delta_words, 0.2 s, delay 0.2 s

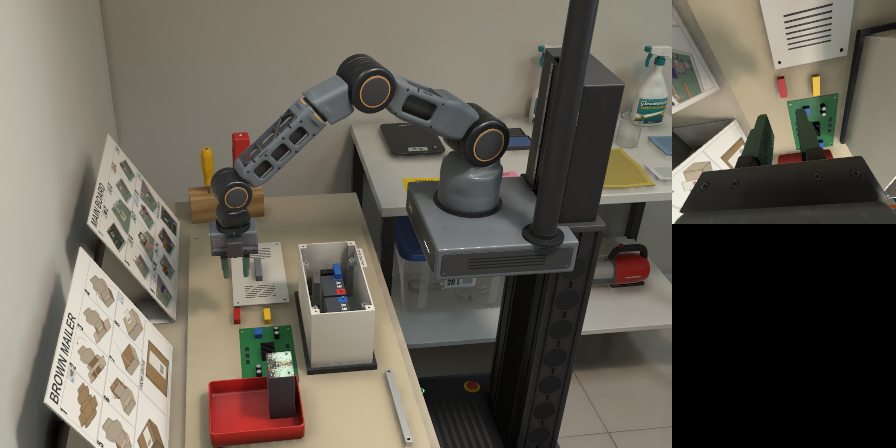R -193 977 1415, 0 100 0, 99 0 14, 30. Base. Camera 1920, 1 52 85, 100 -2 0

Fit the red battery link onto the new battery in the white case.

R left 4 down 74 away 1 tipaway 0 B500500500
